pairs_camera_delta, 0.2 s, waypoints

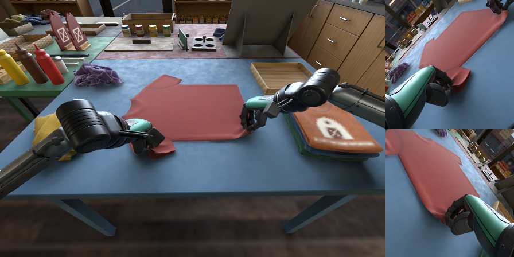R 181 -2 516, 1 70 72, -53 -61 59, 0, tips 16 44 120, 21 58 124, 4 60 124, -12 58 122, -28 60 109. L -128 63 451, 1 71 71, -18 70 -69, 0, tips 16 -47 119, 21 -60 124, 4 -58 122, -12 -60 122, -28 -62 109. Base. Head 0 30. Camera 380, 0 -70 -71

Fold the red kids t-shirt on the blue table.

R: position x=-1 y=-1 z=+3 rotation rx=-0.1 ry=+0.0 rz=+0.0 thumb thumb_x=+3 thumb_y=+20 thumb_z=-10 index index_x=-1 index_y=-16 index_z=-6 middle middle_x=+1 middle_y=-8 middle_z=-2 ring ring_x=+0 ring_y=-3 ring_z=+0 little little_x=+0 little_y=-3 little_z=+0 | L: position x=+1 y=-1 z=+2 rotation rx=-0.1 ry=+0.0 rz=+0.0 thumb thumb_x=+2 thumb_y=-16 thumb_z=-8 index index_x=-1 index_y=+16 index_z=-5 middle middle_x=+0 middle_y=+5 middle_z=-1 ring ring_x=+0 ring_y=+3 ring_z=+0 little little_x=+0 little_y=+3 little_z=+0 | base forward=+0 left=+0 turn_left=+0.0 | head pan=-0.2 tilt=+0.0
